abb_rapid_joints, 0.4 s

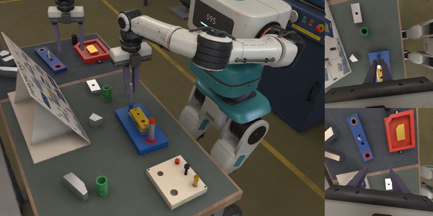R joints 116 54 -122 79 -73 83 129, 519 -400 978, 0 0 -100, -94 34 0, 78. L joints 104 5 -99 86 -76 84 -14, 426 -40 973, 0 0 -100, -100 5 0, 16. Torso joints 364. Base. Camera 830 757 1634, -43 -64 -64, -85 52 7
T_ROB_R: MoveAbsJ [116.3,54.1,-121.9,78.7,-73.0,83.1,129.2], vmax, fine, tool0;
T_ROB_R: g_MoveTo 78.2;
T_ROB_L: MoveAbsJ [103.6,5.1,-98.6,86.2,-75.7,83.9,-13.7], vmax, fine, tool0;
T_ROB_L: g_MoveTo 16.4;
Set_torso [364.4];
Set_base [0.0,0.0,0.0];

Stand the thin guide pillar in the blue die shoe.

T_ROB_R: MoveAbsJ [116.1,53.9,-121.9,78.4,-73.0,83.1,129.0], vmax, fine, tool0;
T_ROB_L: MoveAbsJ [102.0,5.0,-99.8,86.3,-77.1,82.4,-13.6], vmax, fine, tool0;
T_ROB_L: g_MoveTo 0.0;
Set_base [0.1,-0.1,0.0];
